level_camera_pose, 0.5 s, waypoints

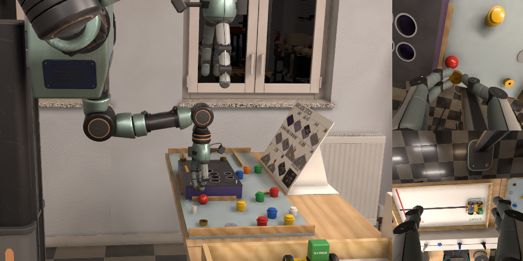R 40 115 922, 0 100 0, -12 0 99, 126, tips 0 -75 146, 12 74 147, -12 74 147. L 27 569 1613, 0 100 0, 31 0 -95, 12, tips 0 14 143, 12 -16 146, -12 -15 145. Base. Camera 649, 1 23 97, 100 -2 0
R510529481500600500488500599126t500500500i500500500m500500500 L507642653500600500531500405012t500500500i500500500m500500500 B500500500

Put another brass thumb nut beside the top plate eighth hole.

L499638665500600500595500467000t500471483i500526488m500524489
